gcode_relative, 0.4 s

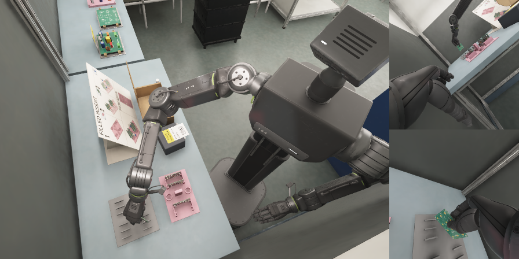R 585 -238 974, 2 2 -100, 93 36 2, 0, tips 13 35 104, 18 46 106, 3 44 105, -11 41 102, -23 42 92. L 241 130 904, 37 -28 -88, -75 47 -47, 81, tips 13 10 103, 18 -89 104, 3 -90 105, -11 -90 102, -24 -88 86. Base. Camera 577 -49 1839, -43 -28 -86, -63 77 7

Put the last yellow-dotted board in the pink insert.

T1 G91 G1 X-46.3 Y39.8 Z2.9 A0.4 B-0.5 C16.6 S0.3
T1 M100 (middle) -0.1 -1.0 -0.6
T1 M100 (ring) 0.0 0.9 0.2
